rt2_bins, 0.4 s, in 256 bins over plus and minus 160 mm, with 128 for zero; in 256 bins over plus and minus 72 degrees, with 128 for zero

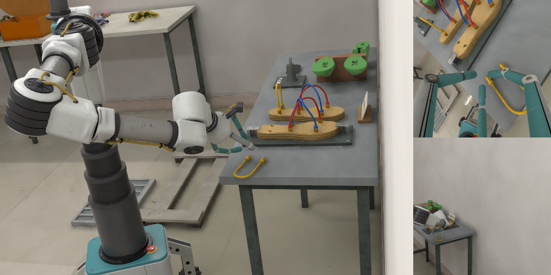R 436 -309 860, 49 55 -67, -24 -65 -72, 24, tips 0 -18 200, 16 9 200, -16 10 200. Base. Camera 232 -1623 1511, 7 91 -42, 98 -15 -16

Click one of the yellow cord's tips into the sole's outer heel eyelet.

0 126 125 112 140 133 119 219 128 128 128 128 128 128 128 128 128 128 128 128
